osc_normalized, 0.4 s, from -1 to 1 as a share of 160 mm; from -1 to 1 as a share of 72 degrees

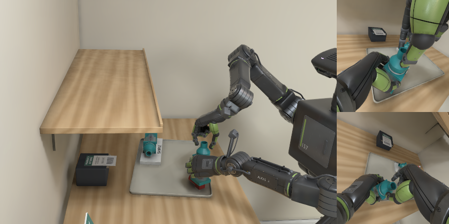R 498 -96 1007, 0 -1 -100, 73 -68 0, 23, tips 15 21 124, 15 74 126, 6 43 73, -10 40 65, -21 39 58. L 498 -99 917, -30 -71 -63, -91 41 -3, 40, tips 15 -18 124, 22 -72 126, 4 -74 125, -12 -71 122, -28 -68 109. Base. Camera 1017 971 1597, -31 -87 -37, -95 32 4

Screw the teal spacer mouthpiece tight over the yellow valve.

[-0.009, 0.002, -0.001, -0.002, 0.001, 0.579, 0.53, 0.000, 0.000, 0.000, 0.000, 0.000, 0.000, 0.001, -0.002, 0.007, 0.000, 0.000, 0.000, -0.003, -0.003, 0.006, -0.001, -0.005, 0.000, 0.000, 0.000, 0.000, 0.47, 0.000, 0.000, 0.000, 0.000, 0.000, 0.000, 0.000, 0.000, 0.000, 0.000, 0.000, 0.000, 0.000, 0.000, 0.000, 0.000, 0.000, 0.000]
